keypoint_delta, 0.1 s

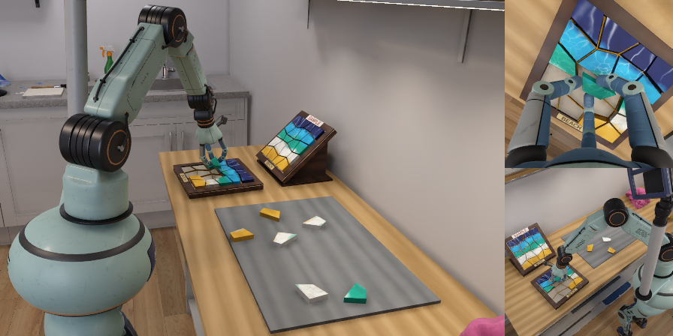R -132 579 1593, 13 96 27, 41 19 -89, 25, tips 0 -20 146, 19 10 147, -18 10 146. Base. Camera 654, 1 36 93, 100 -1 0

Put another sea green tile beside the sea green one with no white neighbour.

R495504509506502489493497515t500500499i494499498m505499498 B500500500
